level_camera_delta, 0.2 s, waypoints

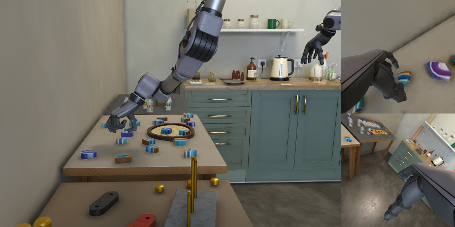R 661 73 1550, 0 100 0, -30 0 95, 96, tips 15 -12 123, 26 105 124, 5 106 125, -16 106 122, -40 102 103. L -190 337 1248, 0 100 1, 98 0 21, 27, tips 15 -18 109, 23 -75 110, 5 -44 74, -11 -40 66, -27 -38 59. Base. Camera 375, 0 20 98, 100 0 0

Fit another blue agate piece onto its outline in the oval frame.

R500500500500500500500 L497501497499498500501t500500500i500500500m500500499r500499499l500500500 B500500500
